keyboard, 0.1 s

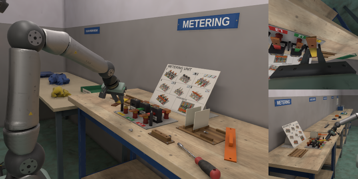R -66 281 1050, 24 77 59, -92 0 38, 24. Base. Camera 385, 1 21 98, 100 -4 0

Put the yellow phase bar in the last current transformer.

> a6 w7 e4 x23
